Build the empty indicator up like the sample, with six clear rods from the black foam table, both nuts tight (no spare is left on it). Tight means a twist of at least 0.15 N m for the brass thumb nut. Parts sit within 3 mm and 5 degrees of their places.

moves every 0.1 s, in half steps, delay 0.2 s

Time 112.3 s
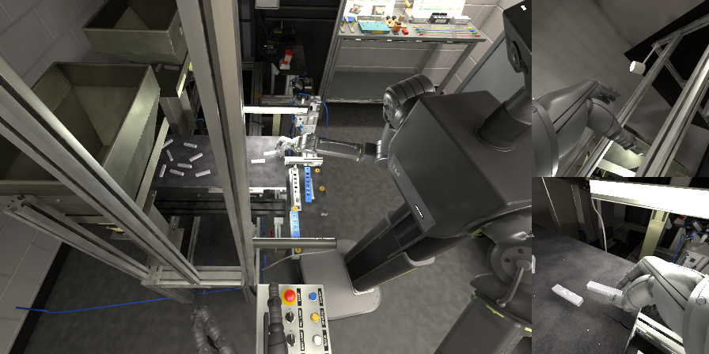C556 R518715430445582486474500597002t513528604i514548606m506537556r492534550l482533546e622670397 L496584260469487594584543533080t513510603i518411604m503411605r489410602l476412586e585650226

R497494473498450501500t501509497i501491497m500501499r500501498
R496496471498448501500t501510497i502489496m500501498l500501498
R496498471500448500500t501511496i502488495r500501498
R496498471500448500500m500500498
R496498471500448500500
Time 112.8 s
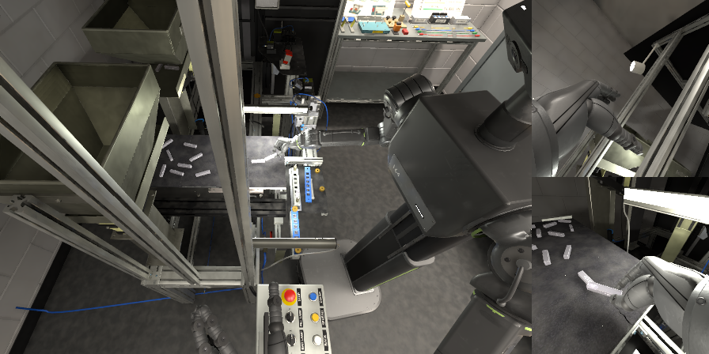C556 R517714424453582468444500583002t513528604i514547606m506538554r492536548l482535544e625662415 L496584260469487594584543533080t513510603i518411604m503411605r489410602l476412586e585650226

R495498469498448501500
R496498471498450501500
R496500471498450501500
R496500471500450500500
R495500469500448500500
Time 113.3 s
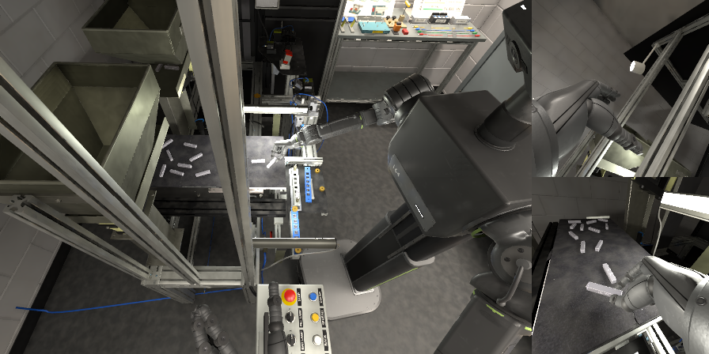C556 R517714418465582455421500561002t513528604i514547605m506538553r492536548l482535543e619650433 L496584260469487594584543533080t513510603i518411604m503411605r489410602l476412586e585650226

R495500469500448500500
R495500469499448498500
R494500470499448498500
R494500470500450500500
R494500472500452500500
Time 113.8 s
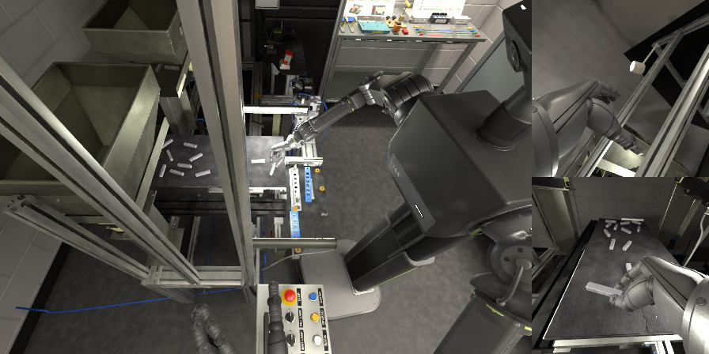C556 R516715411483582445405500531002t513528604i514547605m506538553r492536548l482535543e603636447 L496584260469487594584543533080t513510603i518411604m503411605r489410602l476412586e585650226

R496500476500454500500
R496502480500458500500
R498504486500464500500
R500512489500472500500
R501520493500482500500t502512497r500500499
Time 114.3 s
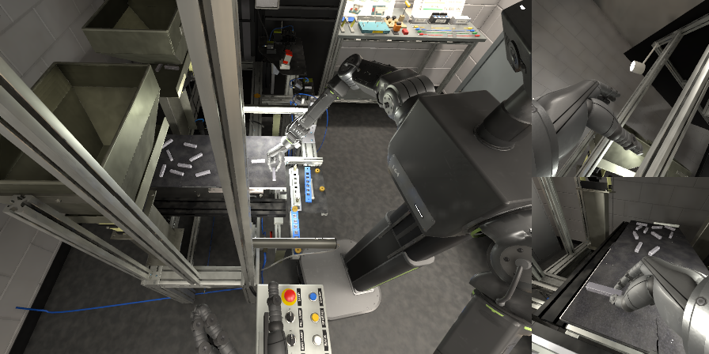C556 R515716405501582442400500499002t513528604i514547605m506538553r492536548l482535543e583626451 L496584260469487594584543533080t513510603i518411604m503411605r489410602l476412586e585650226

R502526495500488500500t503510498i501490497l500500499
R503522497t502506498i500494498
R503514497t501505499i500495499m500500501r500500501l500500501
Ri500494498m500500502r500500502
R502502499m500500503r500499502l501499502
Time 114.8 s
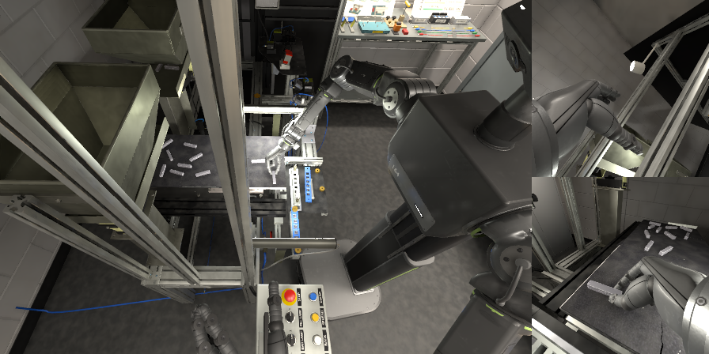C556 R515720404505582442400500492002t514528604i513548606m506538553r492536547l482535543e578627449 L496584260469487594584543533080t513510603i518411604m503411605r489410602l476412586e585650226

Rt501507498i501494498
Rt500508497i501493497m500500501
Rt500510497i501491497m500500499r499501499l500501499
Rt500507498i501493498r500501499
R502500499t500502500i500498500l500500499
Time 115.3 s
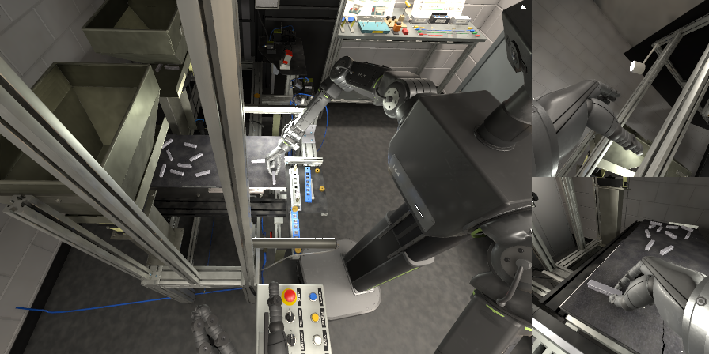C556 R515721404505582443400500492002t514528604i513548605m506538555r492535549l482534544e578628449 L496584260469487594584543533080t513510603i518411604m503411605r489410602l476412586e585650226

R502498499t500499500i500501500m500500501r500499501l500499501
Rt500499500i500502500r500499501
Rt500498500i499503500
Rt500498500i499503500
Rt500494500i499508500m500500501r500500501l501500501
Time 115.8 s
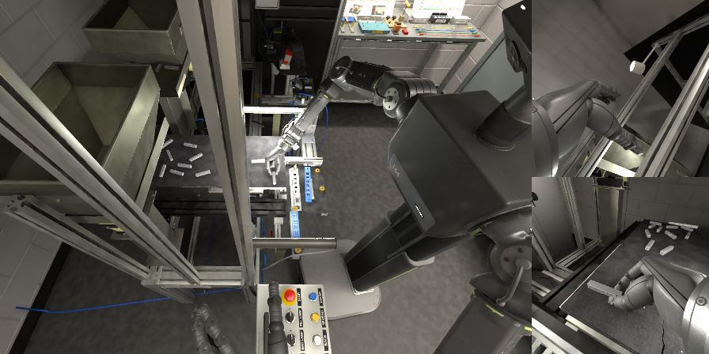C556 R515720404505582443400500492005t514525605i513549606m506538556r492535549l482534545e578627449 L496584260469487594584543533080t513510603i518411604m503411605r489410602l476412586e585650226

Ri499509500m500499503r500500502l501499503
Rt499497500i499509500m500499504l500499503
Rt499501500m500499504r500500502l500500503
R502496499l500500502
R502486499m499500502r500500502
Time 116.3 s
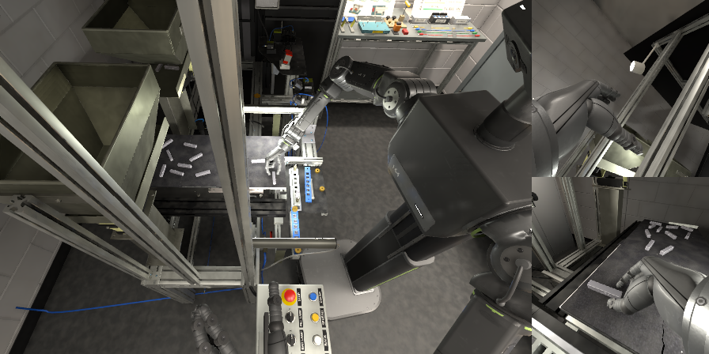C556 R515720404505582443400500492014t513521605i512559605m506536560r492535552l482533548e578627449 L496584260469487594584543533080t513510603i518411604m503411605r489410602l476412586e585650226

R504474498502500499500t500503499i501500499r500499503l500500502
R504466494509500501500t500507499i501493499l500500501
R504464489520500502500t499500500i500498500m500500501
R504466483531500502500t500501500i500499500
R506468478540500502500t500497501r500500501
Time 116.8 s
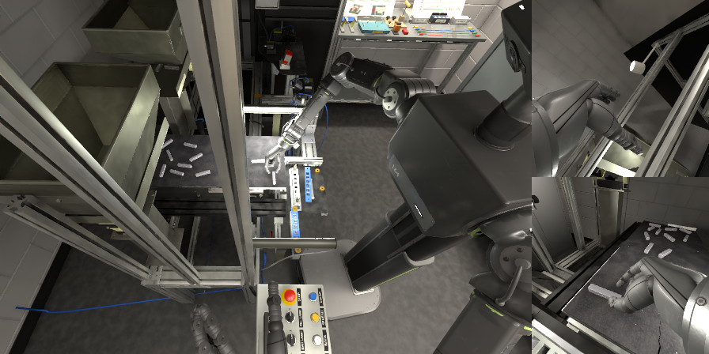C556 R515716404505584446400500492008t513526604i513556605m505536562r492534555l482533550e579624451 L496584260469487594584543533080t513510603i518411604m503411605r489410602l476412586e585650226

R507470475545500503500t500498500i500499500
R507474475547500504500
R505476476548500505500
R503478477548500505500
R503480477548500505500e493524490
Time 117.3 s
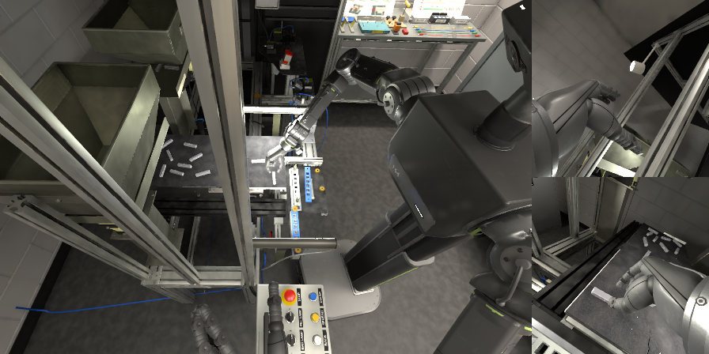C556 R516711400502597476400501492011t512523604i513556605m505536562r492534556l482533550e583623452 L496584260469487594584543533080t513510603i518411604m503411605r489410602l476412586e585650226

R505484476549500503500
R505488476549498503500
R506492473549498503500
R504494474549500503500
R504496474550500505500
